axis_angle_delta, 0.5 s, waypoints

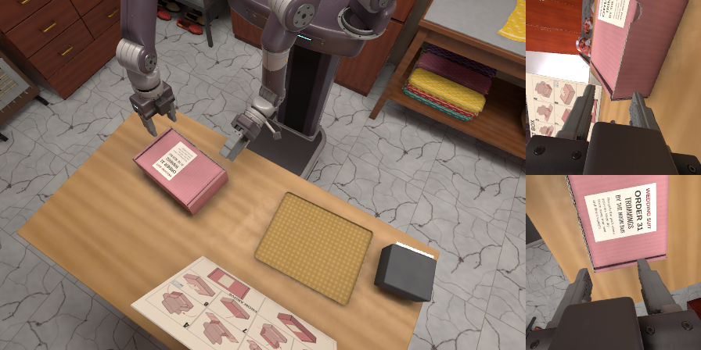R 534 -165 976, 10 0 -100, 98 -15 10, 60. L 486 16 892, 92 -14 -38, -37 4 -93, 46. Base. Camera 797 308 1656, -36 -20 -91, -51 86 1

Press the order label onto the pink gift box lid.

right position: 0.1 -1.6 1.6; rotation: -0.50 0.86 0.09 0.3
left position: 0.7 5.1 2.5; rotation: 0.51 0.86 -0.01 0.1; gripper: 6.0
base: 0.0 0.0 0.0
